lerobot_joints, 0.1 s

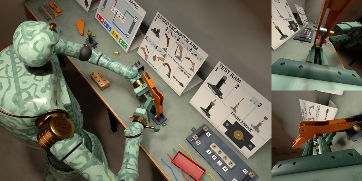R joints 51 56 -83 115 -54 -23 20, 487 -109 173, 70 70 -14, 7 -26 -96, 24. L joints 45 15 -63 69 138 -32 95, 524 -94 111, 26 -95 -15, -96 -27 -1, 14. Torso joints 377. Base. Camera 183 -677 1267, 20 50 -84, 93 -37 0
{"right_j1.pos": 50.5, "right_j2.pos": 56.2, "right_j3.pos": -83.5, "right_j4.pos": 115.2, "right_j5.pos": -54.1, "right_j6.pos": -22.9, "right_j7.pos": 20.0, "right_grip.pos": 21, "left_j1.pos": 45.2, "left_j2.pos": 14.6, "left_j3.pos": -63.4, "left_j4.pos": 69.2, "left_j5.pos": 138.4, "left_j6.pos": -31.8, "left_j7.pos": 95.0, "left_grip.pos": 13, "t1.pos": 377.3, "forward.pos": 0.0, "left.pos": 0.0, "turn_left.pos": 0.0}

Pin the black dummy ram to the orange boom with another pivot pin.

{"right_j1.pos": 48.7, "right_j2.pos": 58.3, "right_j3.pos": -83.3, "right_j4.pos": 118.0, "right_j5.pos": -54.6, "right_j6.pos": -24.2, "right_j7.pos": 19.9, "right_grip.pos": 21, "left_j1.pos": 45.3, "left_j2.pos": 14.5, "left_j3.pos": -63.4, "left_j4.pos": 69.0, "left_j5.pos": 138.5, "left_j6.pos": -31.9, "left_j7.pos": 95.0, "left_grip.pos": 0, "t1.pos": 377.3, "forward.pos": 0.0, "left.pos": 0.1, "turn_left.pos": 0.0}
